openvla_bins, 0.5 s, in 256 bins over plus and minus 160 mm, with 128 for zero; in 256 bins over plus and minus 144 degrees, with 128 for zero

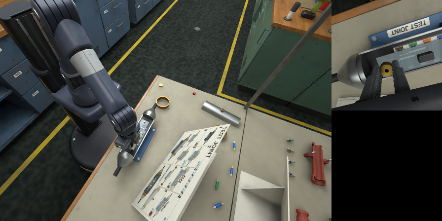R -153 148 706, -8 56 83, 40 -74 54, 21. Base. Camera 785, 8 -56 -83

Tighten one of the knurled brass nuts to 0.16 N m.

128 128 128 124 157 172 25 128 128 128
